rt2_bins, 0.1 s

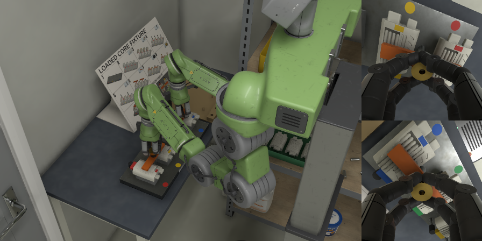R 457 -180 111, 0 1 -100, -84 55 1, 0, tips 19 -6 145, 18 7 145, -18 7 145, -18 -7 145. L 458 19 111, 0 0 -100, -30 95 0, 0, tips 20 0 144, 18 -7 145, -18 -5 146, -18 6 145. Base. Camera -150 957 1355, 33 -63 -70, -89 -45 -2

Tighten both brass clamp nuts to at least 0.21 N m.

0 128 128 128 127 126 88 255 128 128 128 128 128 128 128 128 128 128 128 128 128 128 127 127 128 87 255 128 128 128 128 128 128 128 128 128 128 128 128 128 128 128
